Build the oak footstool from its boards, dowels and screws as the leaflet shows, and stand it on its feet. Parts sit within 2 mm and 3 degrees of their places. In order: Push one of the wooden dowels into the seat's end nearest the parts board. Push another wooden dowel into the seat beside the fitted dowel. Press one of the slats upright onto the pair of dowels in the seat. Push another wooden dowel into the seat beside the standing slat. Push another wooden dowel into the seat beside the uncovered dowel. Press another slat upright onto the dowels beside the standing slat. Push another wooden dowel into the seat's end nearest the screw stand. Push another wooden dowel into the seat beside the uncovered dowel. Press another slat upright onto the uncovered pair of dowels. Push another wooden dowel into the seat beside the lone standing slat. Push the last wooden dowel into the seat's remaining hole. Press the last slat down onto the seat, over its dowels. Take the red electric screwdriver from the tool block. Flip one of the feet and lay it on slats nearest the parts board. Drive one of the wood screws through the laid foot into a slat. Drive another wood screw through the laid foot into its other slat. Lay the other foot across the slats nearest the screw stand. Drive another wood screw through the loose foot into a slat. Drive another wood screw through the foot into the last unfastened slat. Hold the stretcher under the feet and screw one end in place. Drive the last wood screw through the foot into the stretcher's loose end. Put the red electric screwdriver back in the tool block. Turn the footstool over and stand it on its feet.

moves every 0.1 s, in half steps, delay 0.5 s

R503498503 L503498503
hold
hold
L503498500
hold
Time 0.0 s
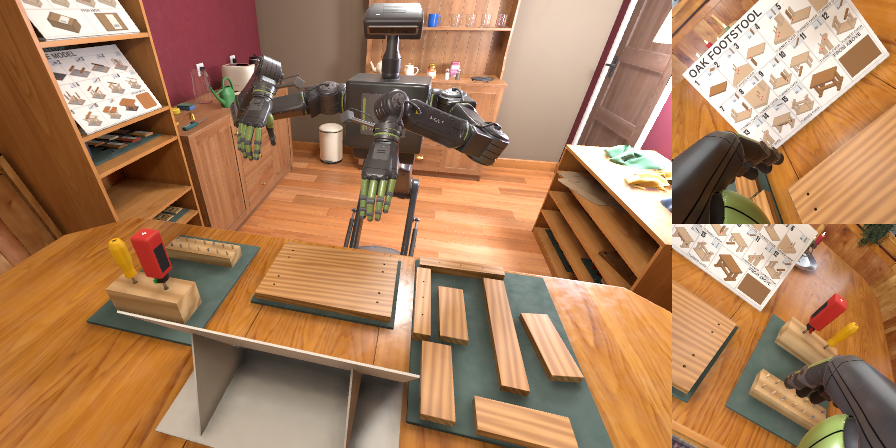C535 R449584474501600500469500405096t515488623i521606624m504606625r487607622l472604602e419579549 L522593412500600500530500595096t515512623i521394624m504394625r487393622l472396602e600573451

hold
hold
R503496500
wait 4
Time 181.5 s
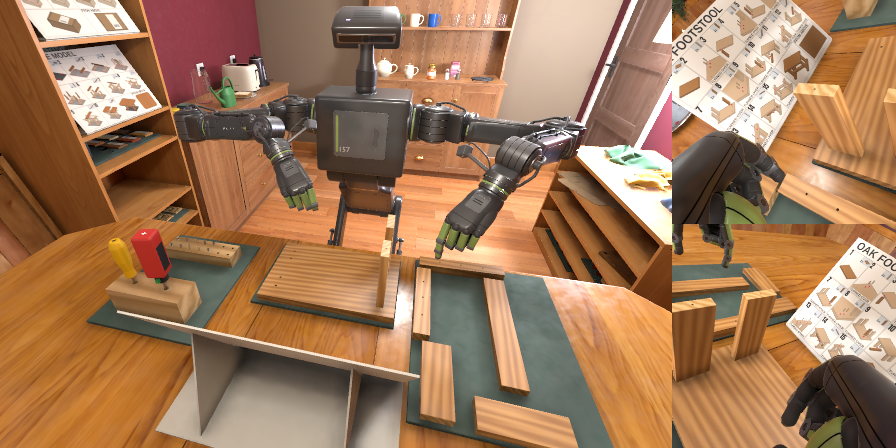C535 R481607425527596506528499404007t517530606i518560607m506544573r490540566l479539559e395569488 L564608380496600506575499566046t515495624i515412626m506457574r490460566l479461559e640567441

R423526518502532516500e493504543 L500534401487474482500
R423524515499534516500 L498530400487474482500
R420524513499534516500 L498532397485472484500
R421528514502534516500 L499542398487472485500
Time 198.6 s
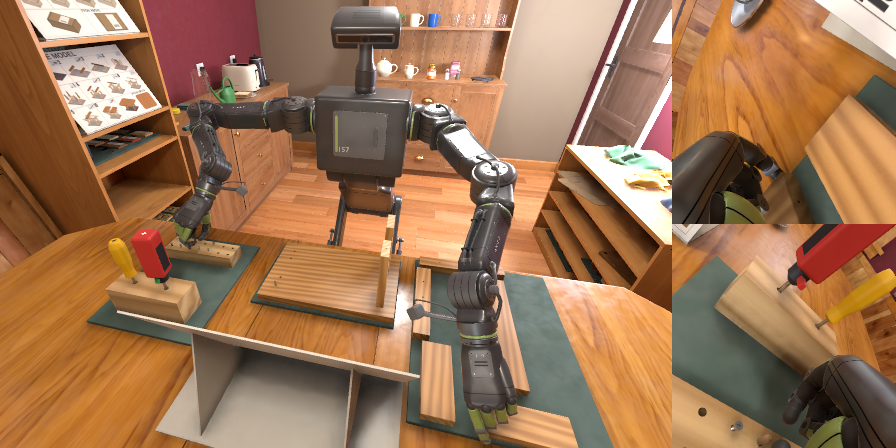C535 R400638430479598496462488408006t517532606i518562608m507544574r490541566l478539560e391574524 L565647317533594491526500597046t515495624i515412626m506457574r490460566l479461559e590582411

hold
R504496501 L504498501
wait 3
R501510501 L501498501
R501522501
R501526501
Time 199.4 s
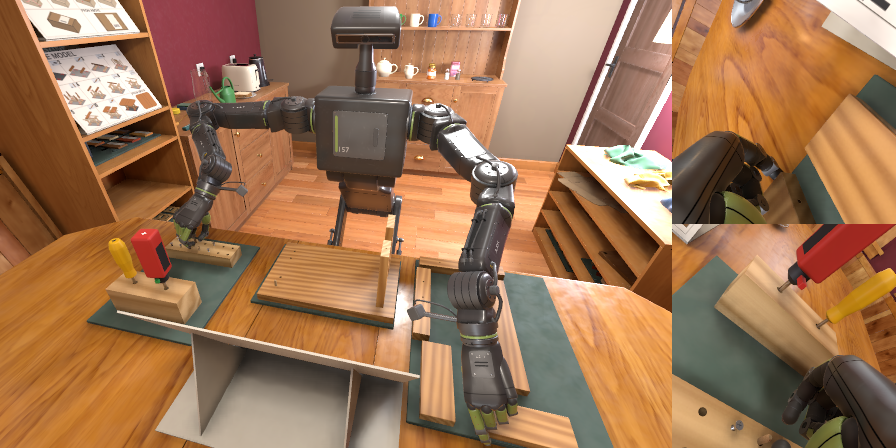C535 R401638430479598496462488408006t517532606i518562608m507544574r490541566l478539560e391574524 L566647317533594491526500597046t515495624i515412626m506457574r490460566l479461559e590582411

R500522500
R500512503
hold
hold
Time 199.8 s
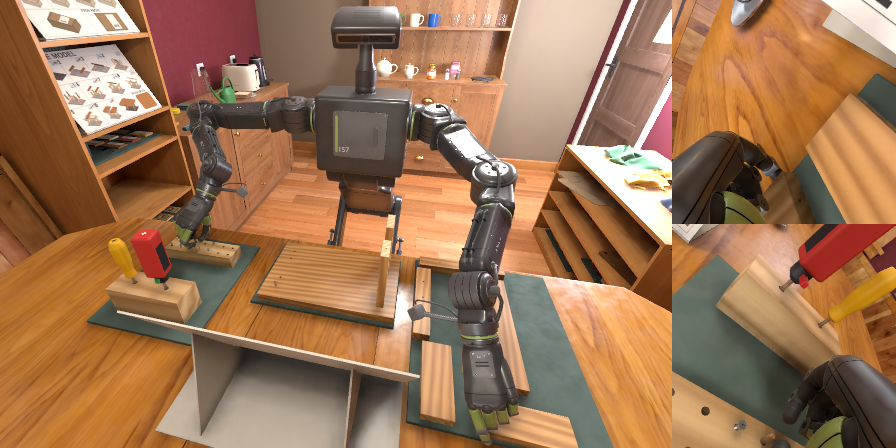C535 R401641430479598496462488408006t517532606i518562608m507544574r490541566l478539560e391574524 L566647317533594491526500597046t515495624i515412626m506457574r490460566l479461559e590582411

hold
hold
hold
Rt500505500i501495500 Lt500495500i500504500
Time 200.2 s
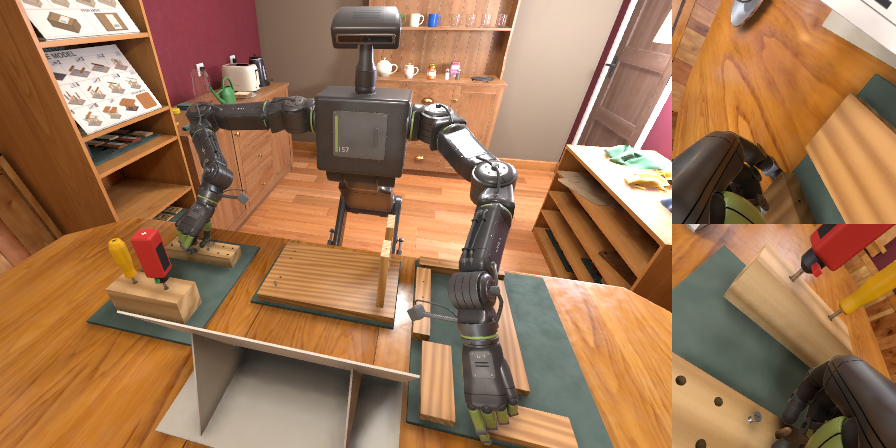C535 R400644430479598496462488408006t517532606i518562608m507544574r490541566l478539560e391575523 L566647317533594491526500597046t515495624i515412626m506457574r490460566l479461559e590582411

hold
Ri501494500
Ri500494500 Lt500496500i500504500
Ri500495499 Lt500496500
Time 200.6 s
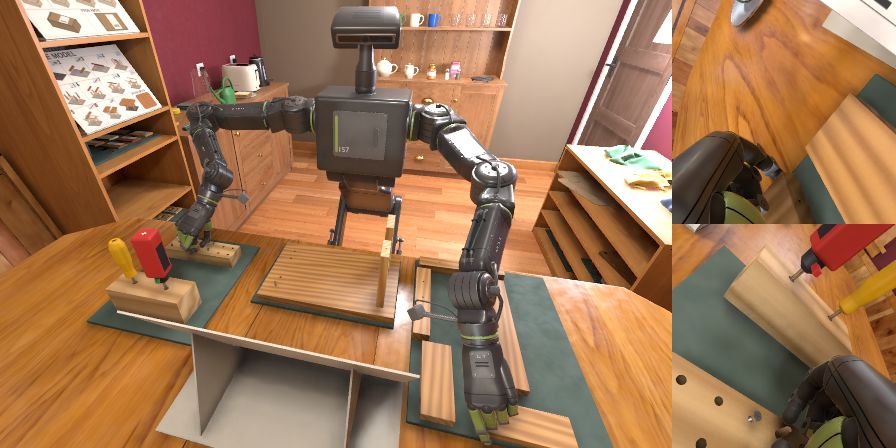C535 R400644430479598496462488408006t517532606i518562608m507544574r490541566l478539560e391575523 L566647317533594491526500597046t515495624i515412626m506457574r490460566l479461559e590582411

Rt500498499i500499499 Li500504500
Rt501501498i501498498m500500498r500500498l501501498 Lt501500500i501501500
Rm500500497r500500497 Lt501495500i501505500m500500499r500500498l500500499
R503494500t500503499i500497499m500500497r500500497l501500497 L501496501m500500497r500500497l501500497
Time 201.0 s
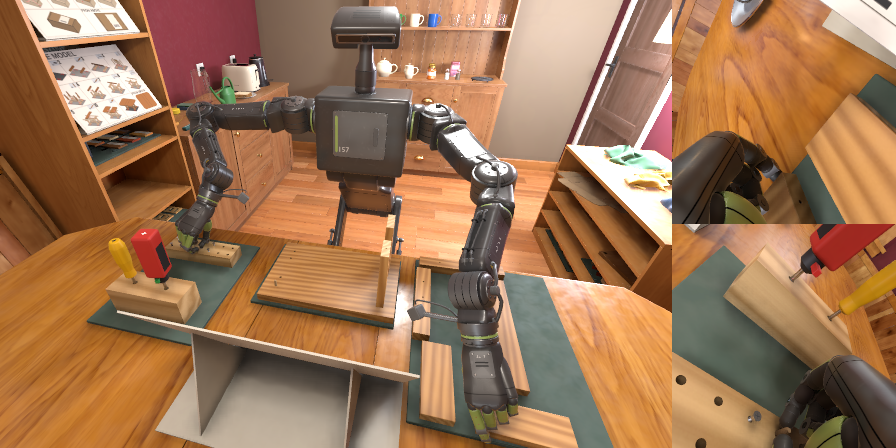C535 R400644430479598496462488408000t517537607i519555609m507544574r490541566l478539560e391575523 L566647317533594491526500597039t514491624i515416626m506457574r490460566l479461559e590582411

R503482500i500497499m500500497r500500497l500500498 L504490501t501494500i500506500r500500497
R501466501m500500497r500500497l500500498 L507478501m500500497r500500497l501500497
R500452503m500500497r500500497l500501498 L511466500m500500497r500500497
R513448498500502500500t501503499m500500497r500501498l500501498 L513454498m500500497l500499498
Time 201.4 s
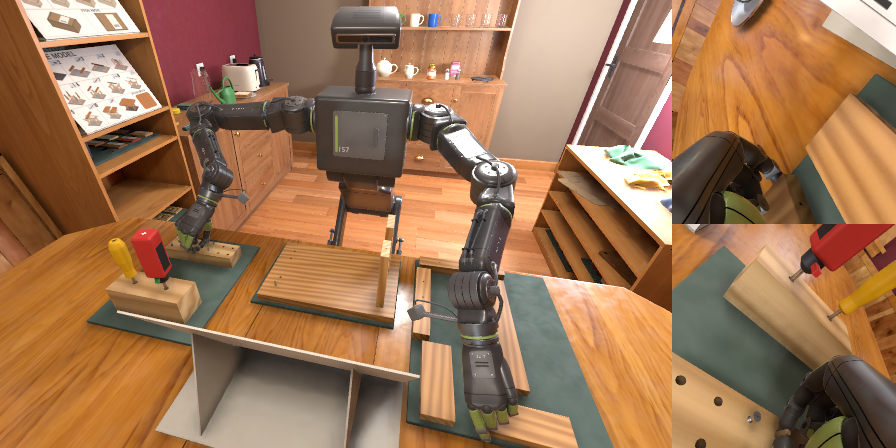C535 R400644430479598496462488408000t518536606i519554608m507544573r490541564l479540558e391575523 L566647317533594491526500597038t514490624i515417626m506457574r490460566l479461559e590582411

R545456484500508500500r500501498 L517442497m500500497r500499498e511468500
R575472472501512501500e495506421 L523436496
R591486464501514501500 L528432493
R599494461501514501500 L532426492m500499499r500499499l500500499
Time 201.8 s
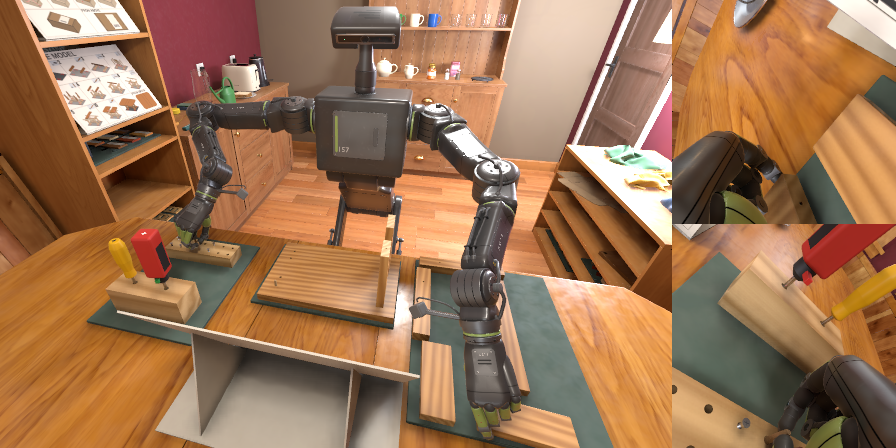C535 R400638430480598496462488408000t517536606i519553608m507544569r490540561l479540555e391574525 L567643317533594491526500597037t515489624i515418626m506457570r490460562l479461556e592580411

R601500463500516500500 L535420492501498501500
R599498461500516500500e535518369 L537416493502498504500
R598498463500516500500 L534416502
R599496461501516501500 L527414512502500504500
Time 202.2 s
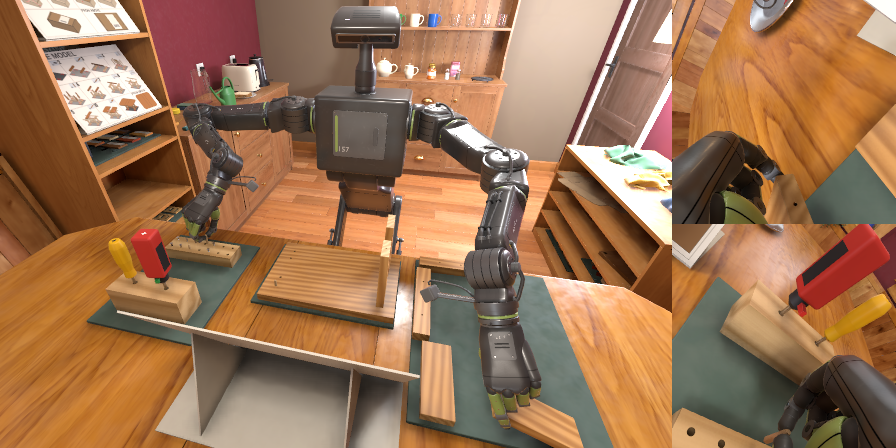C535 R414631424479598497455488412000t518536606i519553608m507544567r490541559l478541554e391575511 L571630316533594491526500597037t515489624i515418626m506457567r490459560l479460554e596573411

R598498463501516501500 L512418525500500506500
R596502464500514500500e579516396 L501422540502500507500e536462517
R588514467501514499500e576500410 L489430558503500506500e543464521
R570528475501512499500e567486428 L478438573503498506500e548466528
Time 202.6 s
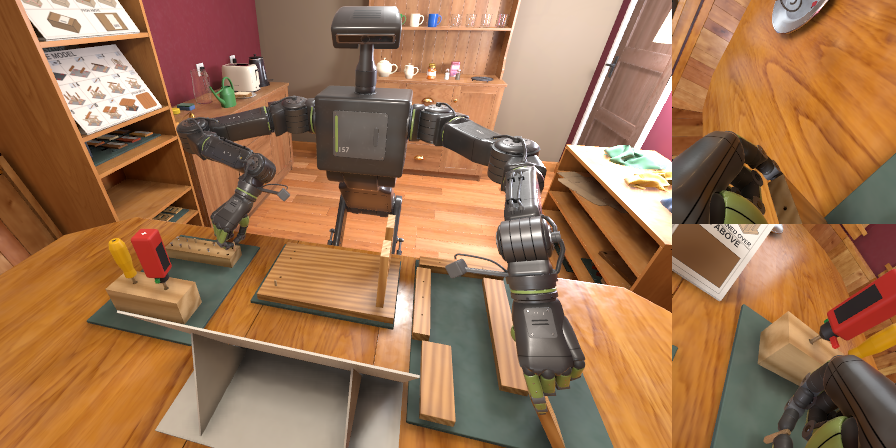C535 R436631416479598500444488418000t518536606i519553608m507544567r490541559l478541554e398580483 L579613314531595492525500597037t515489624i515418626m506456566r490458559l479460553e599566412

R541542486e544494459 L470444582503498506500
R515542495e521506484 L465448585503500506500t499494499
R501524501499500499500 L460450586503500506500
L462450588503498506500
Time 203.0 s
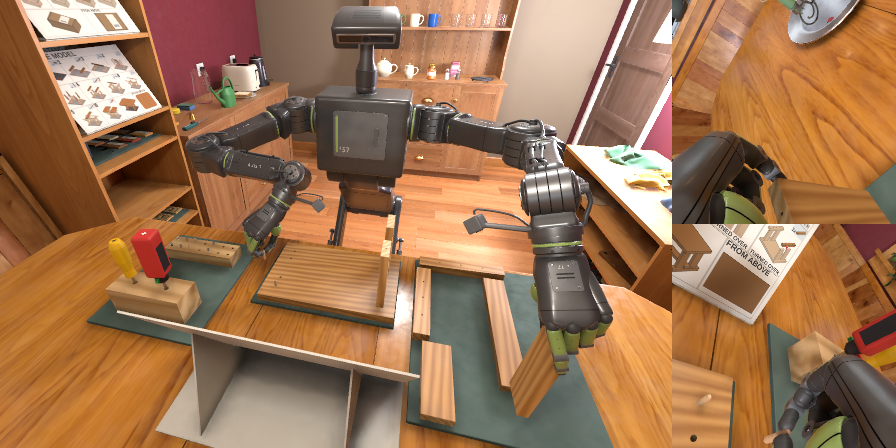C535 R457633408479598503435488425000t518536606i519553608m507544567r490541559l478541554e414582460 L579597322527596493525500597037t515489625i515418626m506456566r490458559l479460553e608558416

L465452587503498506500
L465452587503500506500
L465450587503500506500
L465450587503498506500
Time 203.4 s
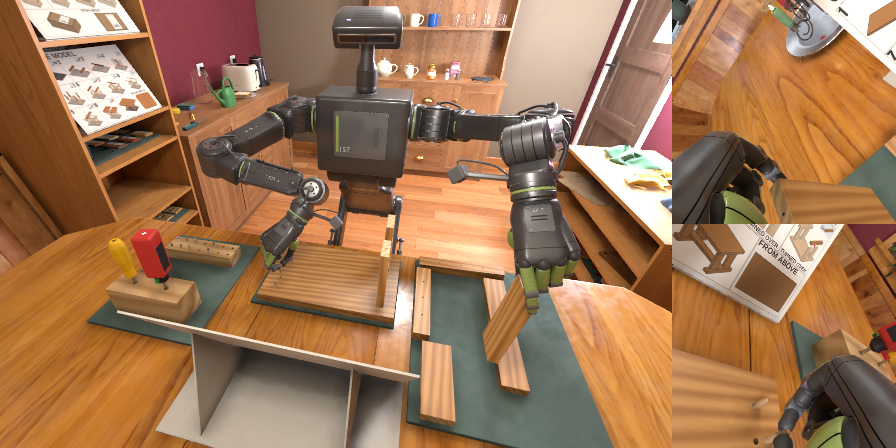C535 R463640405479598503433488427000t518536606i519553608m507544567r490541559l478541554e421582454 L572586340522597494525500597037t515489624i515418626m506456566r490458559l479460553e618553423

L464454582503498506500
R499500501 L467456573503500506500e500474511
L474464563
L478472550503500503500
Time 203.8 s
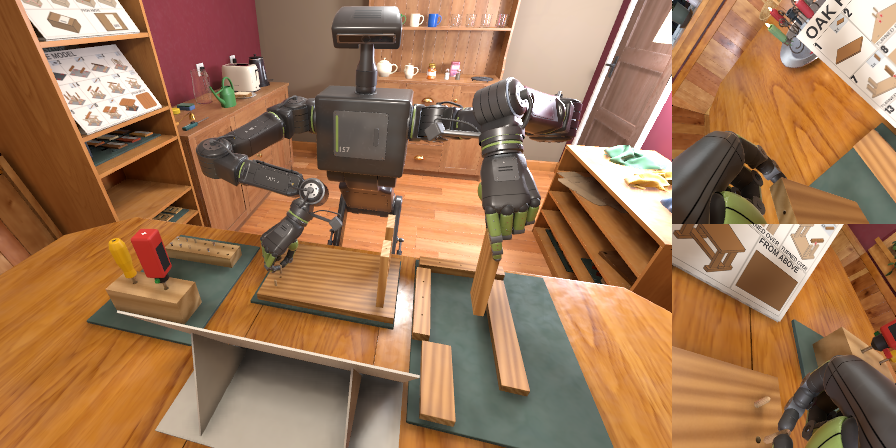C535 R463640405479598503433488427000t518536606i519553608m507544567r490541559l478541554e420582454 L565576359518598495525500597037t514489624i515418626m506456566r490458559l479460553e623549427

L484480534
L491486522501500501500
hold
hold
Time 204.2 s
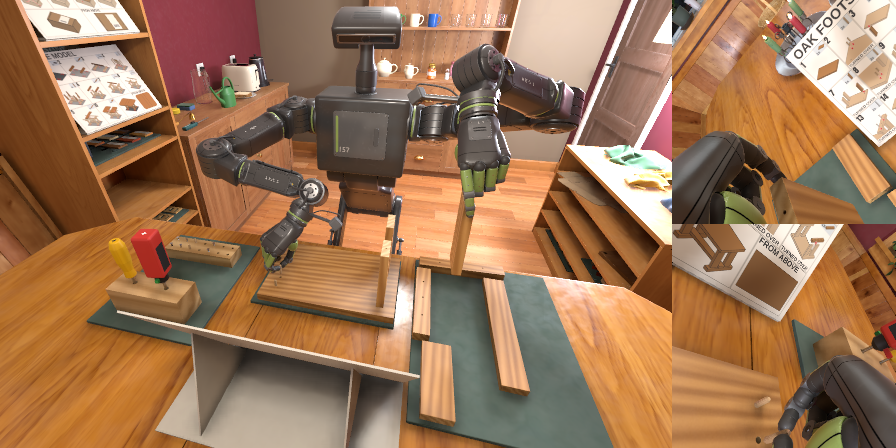C535 R463641405479598503433488427000t518536606i519553608m507544567r490541559l478541554e421583454 L559567375515599496524500597037t514489624i515418626m506456566r490458559l479460553e623545430

hold
hold
L497496503
R497498503 L494496503
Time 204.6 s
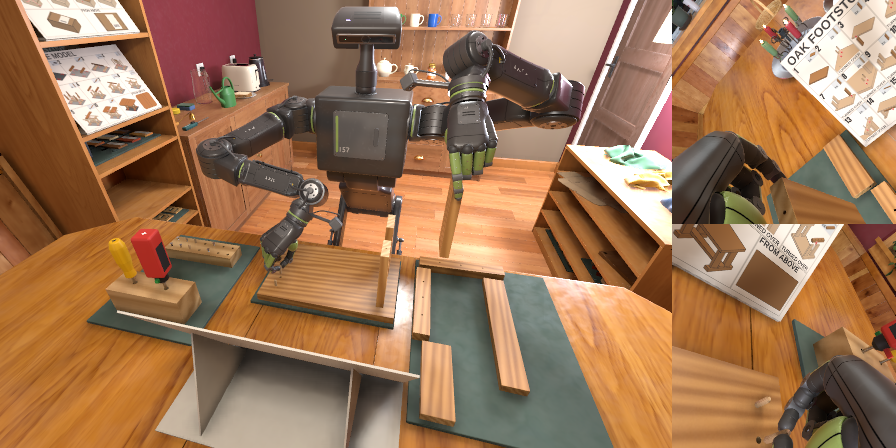C535 R463641405479598503433488427000t518536606i519553608m507544567r490541559l478541554e421583454 L556564379514599497524500597037t514489624i515418626m506456566r490458559l479460553e623543430

hold
R497498503
hold
hold
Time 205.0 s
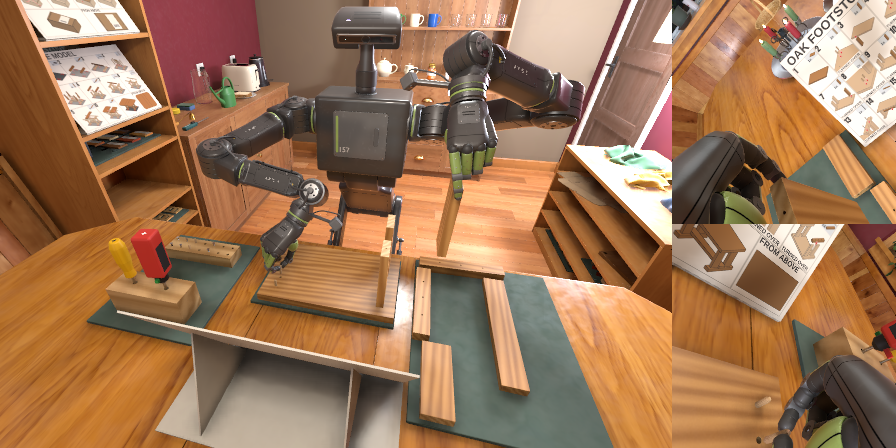C535 R463641405479598503433488427000t518536606i519553608m507544567r490541559l478541554e421583454 L556564379514599497524499597037t514489624i515418626m506456566r490458559l479460553e623543430

hold
hold
hold
hold
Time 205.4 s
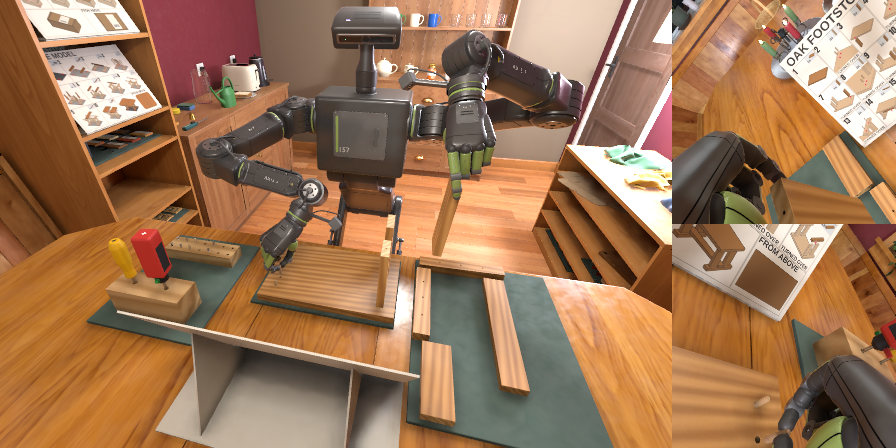C535 R462641405479598503433488427000t518536606i519553608m507544567r490541559l478541554e420583455 L556564379514599497524499597037t514489624i515418626m506456566r490458559l479460553e622543430

hold
hold
Lt501495500
hold
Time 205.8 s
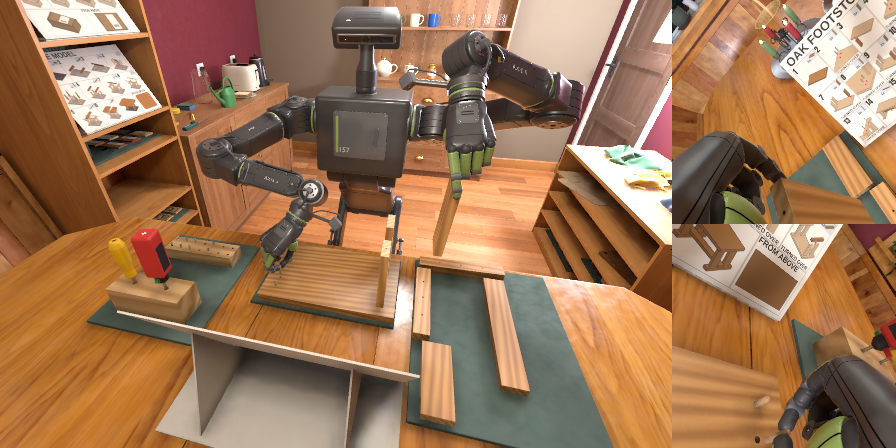C535 R462641405479598503433488427000t518536606i519553608m507544567r490541559l478541554e420583455 L556564379514599497524499597037t514489624i515418626m506456566r490458559l479460553e623543430

R501500501t500503499i501496498m500500499r500501499
R504504498l500500499
R503506497m500500498
R500506500r500500499
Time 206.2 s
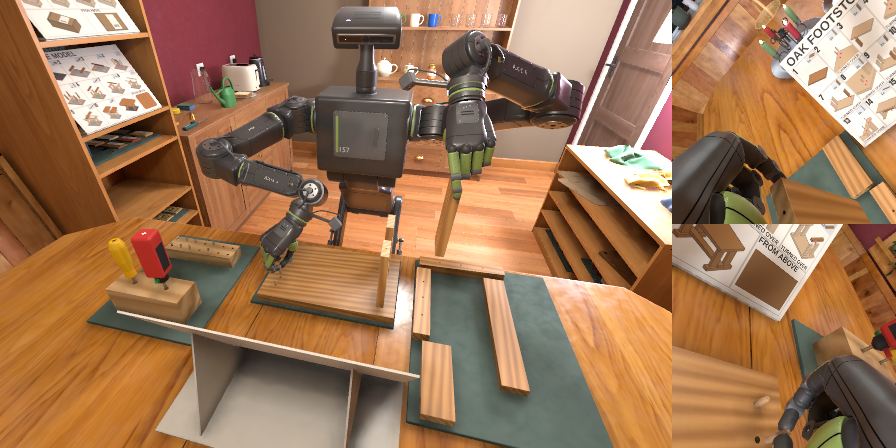C535 R462641405479598503433488427000t518536606i519553608m507544567r490541559l478541554e420583455 L556564379514599497524499597037t514489624i515418626m506456566r490458559l479460553e623543430

R496504502t500504499
R493504502l501501499
R494504503
R497506503
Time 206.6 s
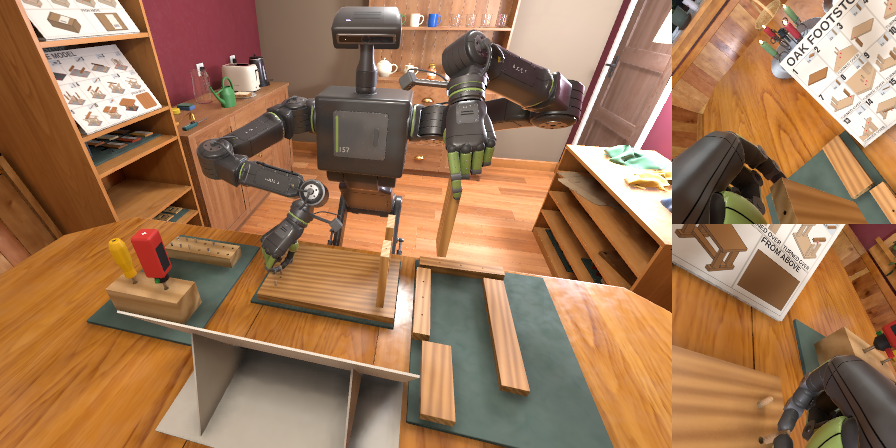C535 R463642405479598503433488427000t517536606i519553608m507544566r490542558l478541553e421583454 L556564379514599497524499597037t515489624i515418626m506456566r490458559l479460553e623543430

R501504501
hold
hold
hold
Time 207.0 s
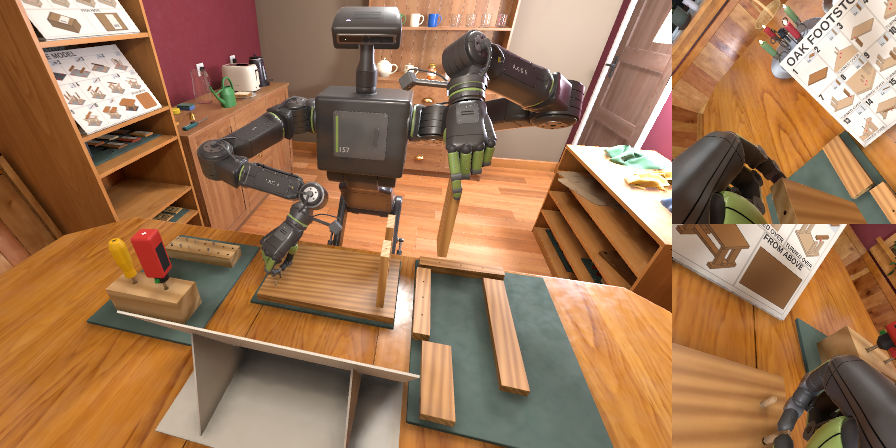C535 R462643405479598503433488427000t517537606i519553608m507544565r490542558l479541552e421584455 L556564379514599497524499597037t515489624i515418626m506456566r490458559l479460553e623543430

Rt501503498
Rt501502499i500497499l500499501
R499500504m500500501r500500501
R499502504i500497498
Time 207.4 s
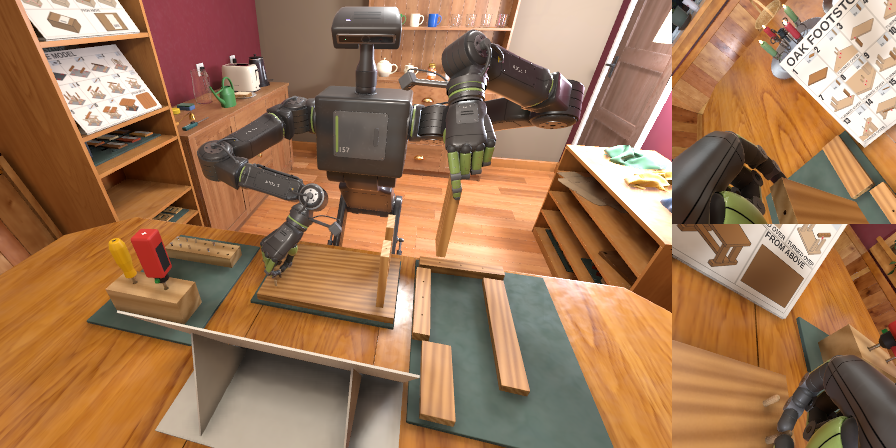C535 R463644405479598503433488427000t517537606i519553608m507544565r490542558l479542552e421584454 L556564379514599497524499597037t515489624i515418626m506456566r490458559l479460553e623543430

R497506506m500500502
R497508506t501503499i501496498m500500501
Ri501495498m500500499r500500499
Rt501504498m500501498r499501498l500501499
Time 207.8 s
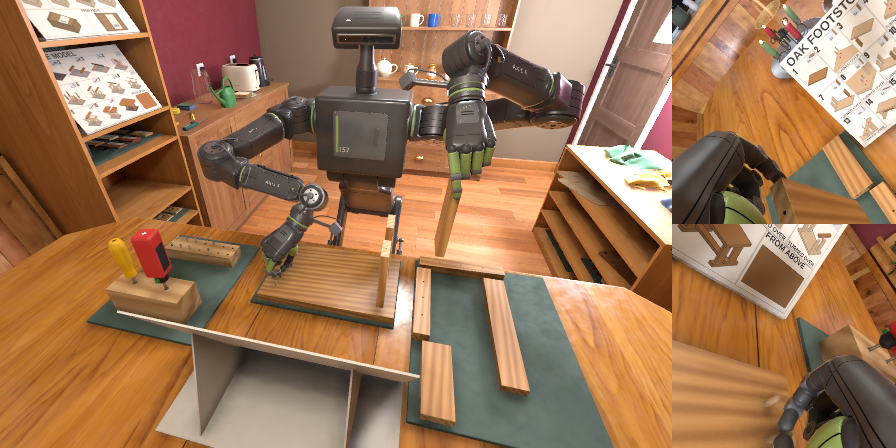C535 R463644405479598503433488427000t517537606i519553608m507544565r490542558l479541553e421584454 L556564379514599497524499597037t515489624i515418626m506456566r490458559l479460553e623543430

Ri501494497m500501498
Rt500505497i501493496m500501498l500501498
Rr500500499
Rt500505498i501494497
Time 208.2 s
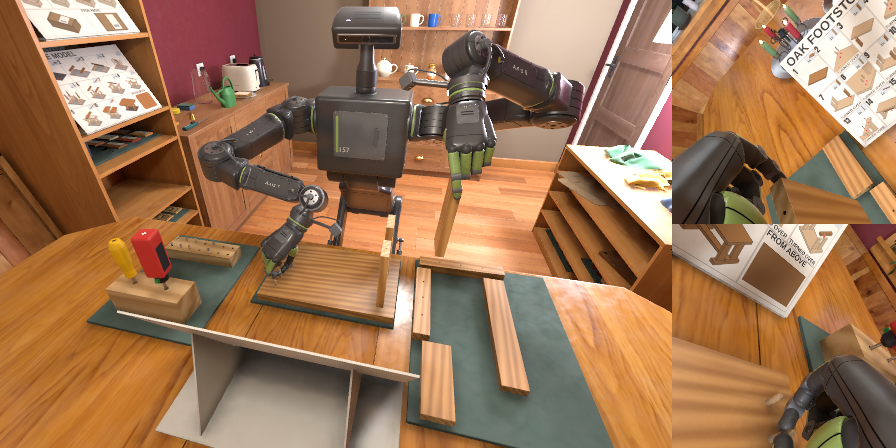C535 R463645405479598503433488427000t518537606i519553608m507544566r490542558l478541553e421585455 L556564379514599497524499597037t515489624i515418626m506456566r490458559l479460553e623543430

Rt500502499i500497499l500500501
Rt500499500i500501500m500500501r500500501
Rt500497500i500503500
Rt500495500i499505500
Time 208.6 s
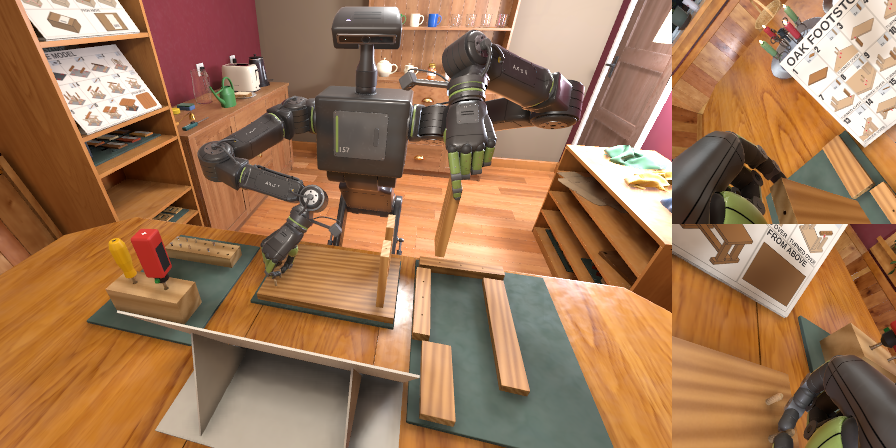C535 R463645405479598503433488427000t518537605i519553608m507545563r490543557l478542551e421585455 L556564379514599497524499597037t515489624i515418626m506456566r490458559l479460553e623543430

Rt500494501i499507500m500499504r500500502l500500501
Rt500498501i499506500m500499505r500500503l501498504
Ri500503500m499500506r500498506
Rm499500506r500499504l500499502
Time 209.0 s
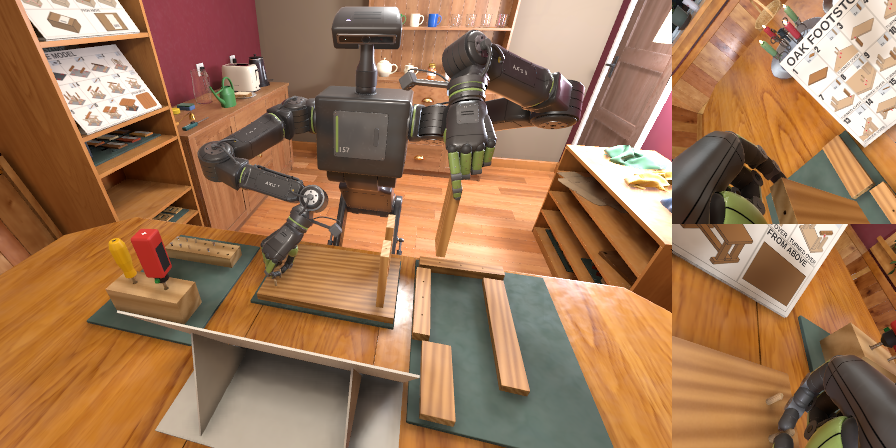C535 R463645405479598503433488427000t518536605i519555608m507545564r490543557l478542552e421585455 L556564379514599497524499597037t515489624i515418626m506456566r490458559l479460553e623543430

R499480501505502491500m500499505l501499503
R499458499512504481500r500500502
R506460508516504474500r500500502l501499503
R516478521516504471500
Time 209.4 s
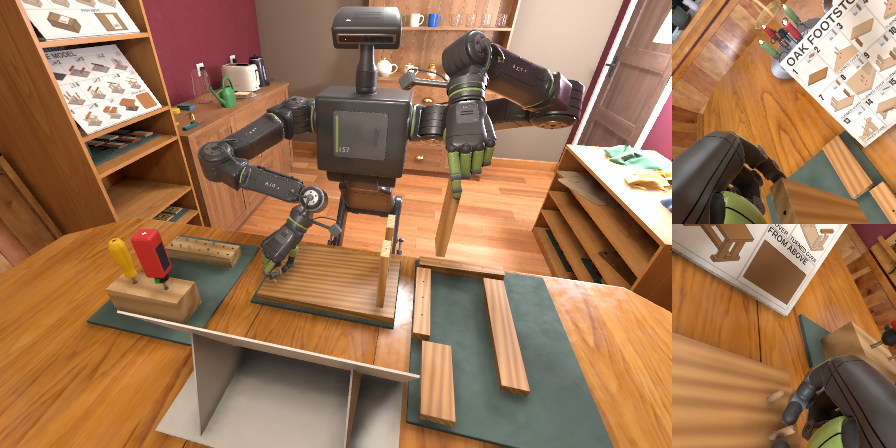C535 R462645405479598503433488427006t518532606i518562608m507544569r490542561l478540555e421585455 L556564379514599497524499597037t515489624i515418626m506456566r490458559l479460553e623543430

R516494518511504480500r500499501l500500501e489498509
R506504508r500499501
R502510504501500499500
R499512504
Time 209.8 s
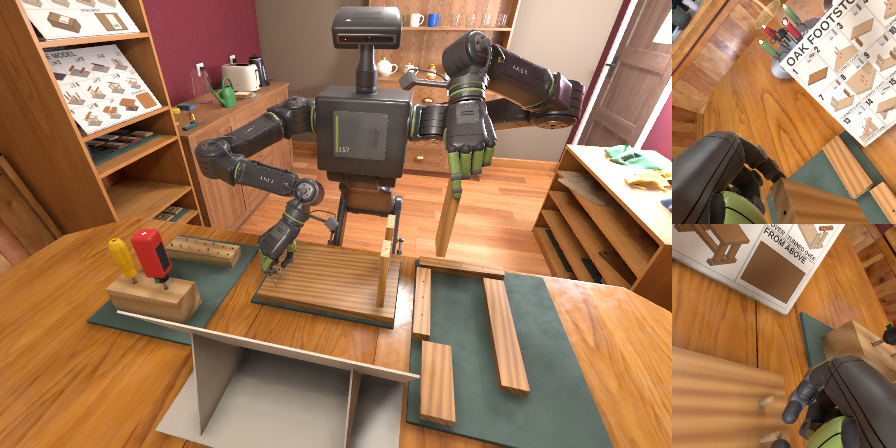C535 R463640406491599511431502428005t518532606i518562608m507543574r490541564l479539558e418583457 L556564379514599497524499597037t515489624i515418626m506456566r490458559l479460553e623543430

R499514504
R499518507
R500520508
R499522510i499501502
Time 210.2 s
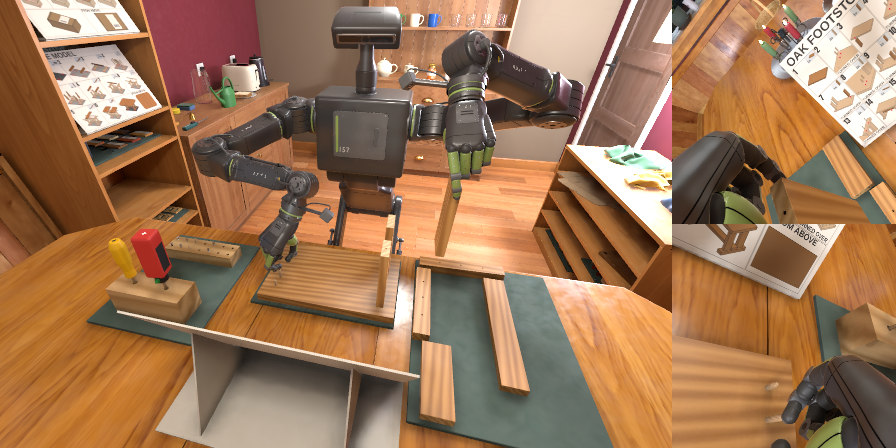C535 R466640408500599516430512429005t518532606i518562608m507543574r490540566l479539559e417583458 L556564379514599497524499597037t515489624i515418626m506456566r490458559l479460553e623543430

R499520510
hold
R500516511i499502504
hold
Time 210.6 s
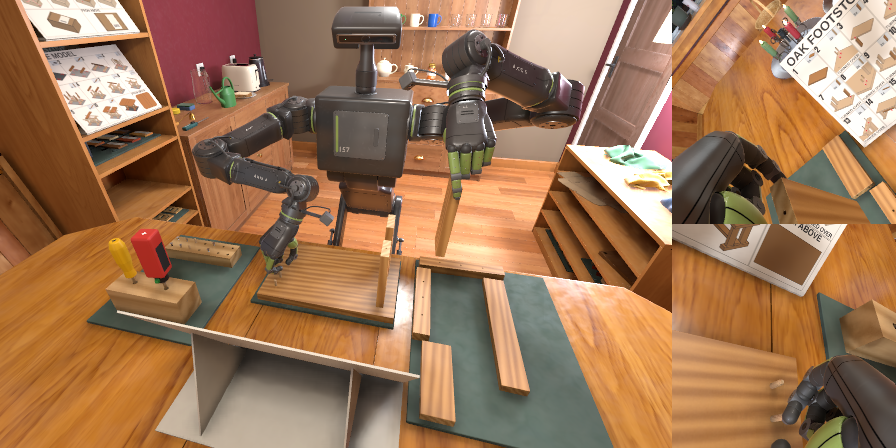C535 R466642408500599515430511429005t518532606i519561606m507543574r490540566l479539559e417584458 L556564379514599497524500597037t515489624i515418626m506456566r490458559l479460553e623543430

Rt500498500i498506505 Lt499494500i501506499
R500494511t499486500i496520504 L490496505t499488500i501512499
R499466510t497481508i495537514 L480496509t500480498i501519497r499499499l500499499
R490442507500494497500t497479514i496536514 L464494515t502479497i502520497m500500498r499499498
R482432508497484494500t499486512i500513508e470460524 L448494520t502478497i502522497r500499498l500499498
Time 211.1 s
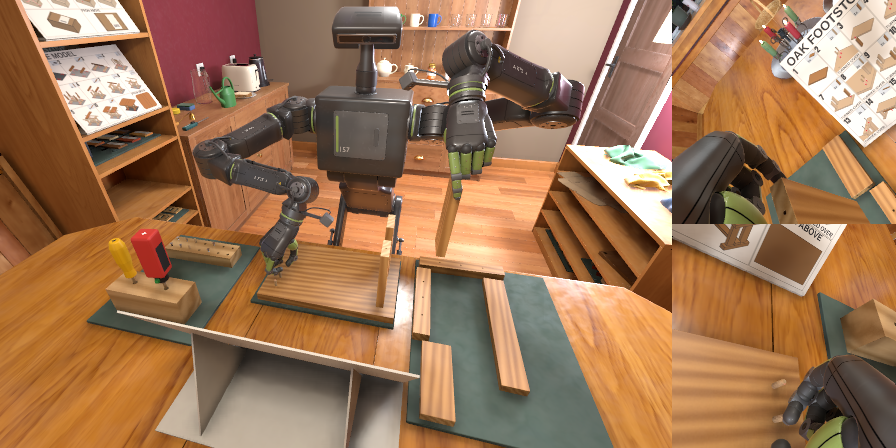C535 R466643408500599514430510429004t518532606i518560605m507543574r490540566l479539559e417585458 L556564379514599497524499597037t515489624i515418626m506456566r490458559l479460553e622543430

R473440511496474493500t499493506i502495502 L430492525m500499498r500499498
R471456511494470492500t497497502i501490501 L415492530
R469468512494468492500t499498501 L405494531m500500499e427470478
R466468512494466489500t501499500 L399498532e419468481
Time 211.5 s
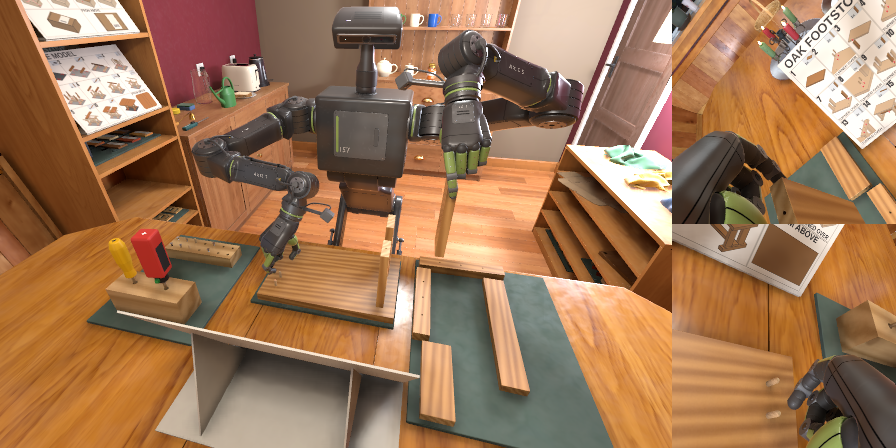C535 R466637409501599516432512428040t515514615i513595620m507543574r490540566l479539559e415582459 L552564381514599497524499597036t514488624i515419625m506456566r490458558l478459553e620542428

R466470512494466489500 L399502532499500501500
R468468511493468490500t501500500 L401508530
R471468511494468492500 L403516527
R471468511495466490500 L403524524
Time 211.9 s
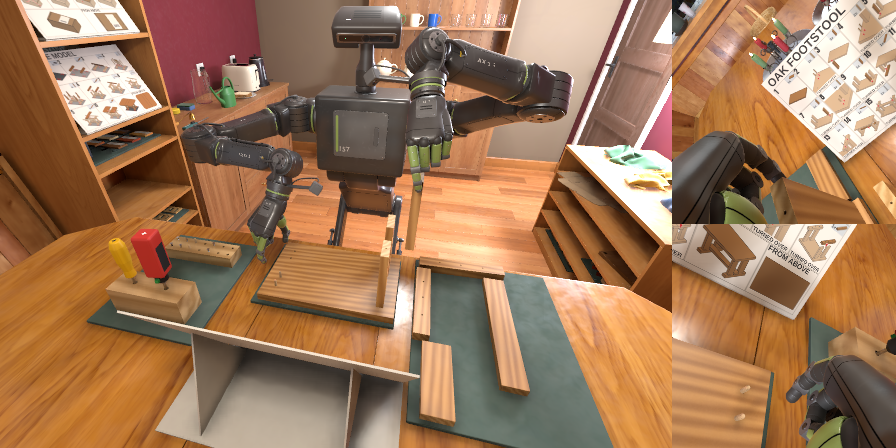C535 R459626411503599512450512415045t513506621i515589622m507543574r490540566l479539559e405576470 L534563386514599497524499597036t514488624i515419626m506455563r490457557l478459551e607536423

R469468510494466489500 L406534521e411498493
R469468510493466490500 L407542520e409504497
R469468510493468490500 L409546519e411514499
R471470511493468490500 L413550517e412522500
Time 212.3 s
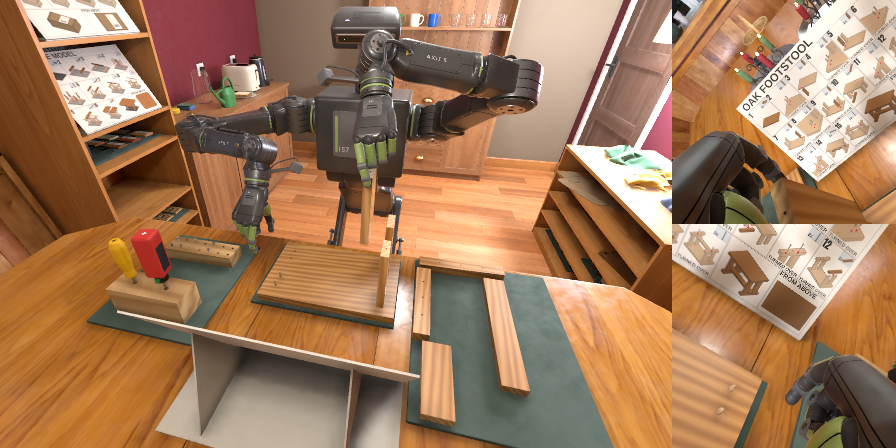C535 R452620413508599510474511404045t515506621i515589623m507543574r490540566l479539559e397574484 L512566392514599497524500597036t514488624i515419626m506455563r490457557l478459551e587532420

R471468511493466490500 L418554514e417524504
R471468511494466492500 L423558512
R469468510494468492500 L431560512t503478497r500500499
R471470508494468492500 L441560513e435552502
